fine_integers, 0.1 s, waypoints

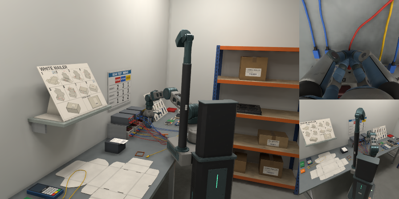R 720 186 42, 3 4 -100, -15 99 3, 0, tips 0 -8 160, 9 0 161, 0 8 159, -8 0 160. Base. Camera -1409 732 731, 95 -25 -20, -25 -97 3
72012,18572,4164,-2343,30962,578,0,0,-794,16026,888,0,16065,0,788,15943,-806,0,15988,0,0,0

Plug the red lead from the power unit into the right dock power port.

72308,18991,4411,-2197,31001,685,0,0,3494,12338,-4781,0,9931,0,-4457,10131,4634,0,10060,36,1,-4
